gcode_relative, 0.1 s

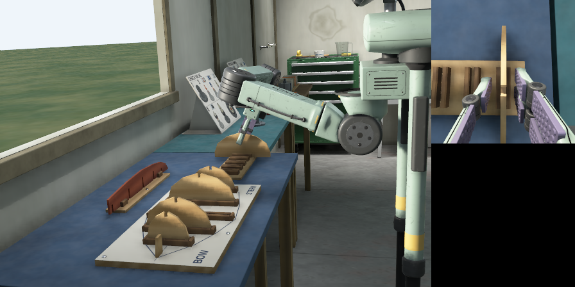R 632 -412 77, 43 0 -90, -1 -100 0, 30. Base. Camera 252 1395 477, 25 -94 -22, -97 -24 -6

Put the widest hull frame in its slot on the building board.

G91 G1 X0.0 Y0.0 Z0.0 A-0.2 B-0.5 C0.0 S0.0
